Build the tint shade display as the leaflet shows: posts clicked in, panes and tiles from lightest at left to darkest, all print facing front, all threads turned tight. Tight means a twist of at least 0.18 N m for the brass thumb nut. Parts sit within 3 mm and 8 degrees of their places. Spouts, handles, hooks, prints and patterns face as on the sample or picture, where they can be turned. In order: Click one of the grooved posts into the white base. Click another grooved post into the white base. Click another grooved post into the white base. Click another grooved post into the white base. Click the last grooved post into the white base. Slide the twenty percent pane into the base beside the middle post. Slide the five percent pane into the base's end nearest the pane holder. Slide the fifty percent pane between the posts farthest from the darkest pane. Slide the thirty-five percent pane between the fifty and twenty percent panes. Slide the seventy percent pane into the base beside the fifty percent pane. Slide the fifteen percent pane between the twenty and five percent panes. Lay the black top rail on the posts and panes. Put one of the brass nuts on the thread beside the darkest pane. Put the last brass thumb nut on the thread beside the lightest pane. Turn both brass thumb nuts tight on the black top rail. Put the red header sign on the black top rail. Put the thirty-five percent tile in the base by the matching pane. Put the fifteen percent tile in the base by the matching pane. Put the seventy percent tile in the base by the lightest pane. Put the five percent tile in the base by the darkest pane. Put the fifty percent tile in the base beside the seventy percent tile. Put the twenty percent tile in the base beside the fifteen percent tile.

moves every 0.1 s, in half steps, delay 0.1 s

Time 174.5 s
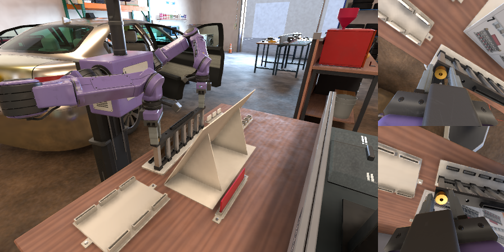C526 R466595417500600500496500600036e395538373 L514595507501600500490500400035e503516587

R500500500500406500500 L500500500500564500500e510524510
R500502500500440500464 L500500500500608500500
R500502500500468500500 L500500500500630500500e515544514
R500500500500512498500 L500500500502638500500
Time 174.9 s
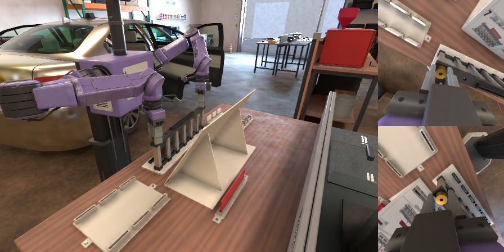C526 R466595417500600500441500581024e395538373 L514595507501600500468500405026e503518588

R500502500500564498500 L500500500502638500500e514544511
R500502500500610500500 L500500500502640500500
R500500500500634500500e502498500 L500500500502640500500
R500500500500640500500 L500500500502640500500
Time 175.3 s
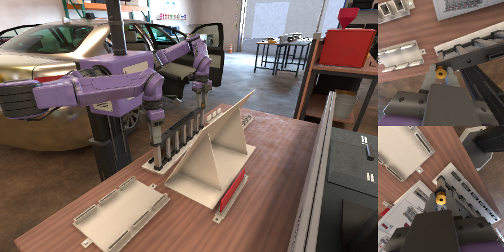C526 R466595417500600500471500596024e395538373 L514595508500600500406500465026e506526590

R500500500500642500500 L500498500502640500500e510534502
R500500500500642500500 L500498500502638500500
R500500500500642500500 L500498500502640500500e509536504
R500500500500642500500 L500498500500640500500
